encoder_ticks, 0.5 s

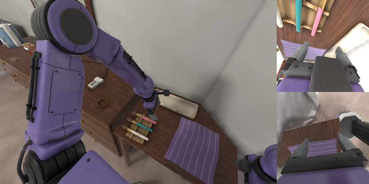R joints 118 63 54 127 -60 -88 -6, 401 -228 86, 0 0 -100, -100 -3 0, 94. L joints 150 12 6 120 19 -20 98, 487 183 102, 25 -29 -92, 93 34 14, 94. Torso joints 708. Base. Camera 117 47 630, 58 41 -71, 57 -82 0
3388,2761,2666,3494,1363,1042,1985,94,3756,2186,2116,3409,2266,1820,3166,94,708,0,0,2048

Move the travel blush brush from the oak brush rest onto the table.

3388,2761,2666,3494,1364,1042,1984,94,3763,2032,2071,3384,2201,1625,3248,94,708,0,0,2048
